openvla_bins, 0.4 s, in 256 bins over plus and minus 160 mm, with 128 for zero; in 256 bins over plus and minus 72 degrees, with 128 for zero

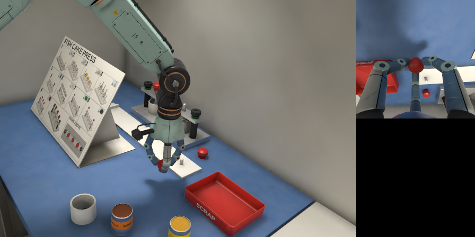R -38 121 889, -10 88 47, -10 -48 87, 29, tips 0 -22 146, 20 11 146, -19 11 146. Base. Camera 595, 9 -88 -47

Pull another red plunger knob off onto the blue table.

125 157 143 128 128 128 25 128 127 129 129 129 129 128 128 128 128 128 128
